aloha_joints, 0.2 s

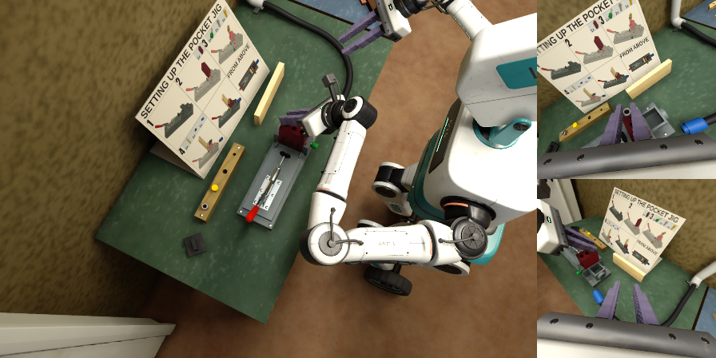R joints 65 50 -25 130 -101 97 30, 458 -165 1054, 58 41 -70, 57 -82 0, 29. L joints 102 31 -87 117 -118 86 59, 526 66 986, 66 -8 -74, -37 -90 -24, 18. Torso joints 271. Base. Camera 360 568 2015, 13 -29 -95, -91 -40 0
[1.783, 0.541, -1.513, 2.047, -2.054, 1.509, 1.035, 0.14, 1.126, 0.867, -0.440, 2.267, -1.769, 1.690, 0.519, 0.23, 0.271, 0.000, 0.000, 0.000]

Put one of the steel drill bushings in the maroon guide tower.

[1.761, 0.551, -1.532, 2.066, -2.087, 1.502, 1.050, 0.00, 1.126, 0.868, -0.440, 2.267, -1.769, 1.690, 0.519, 0.23, 0.271, 0.000, 0.000, 0.000]
